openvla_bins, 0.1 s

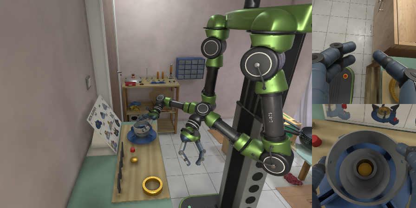R -104 153 1329, -76 65 3, -34 -44 83, 106, tips 0 -61 146, 12 57 148, -12 67 146. L 163 252 801, 6 95 -31, -100 3 -9, 26, tips 0 22 145, 12 -21 146, -12 -21 146. Base. Camera 784, 0 -91 -40

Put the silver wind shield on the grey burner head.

127 131 129 128 129 126 183 128 128 128 128 128 128 128 128 128 128 128 128 128 128 128 53 128 128 128 128 128 128 128 128 128 128 128 128
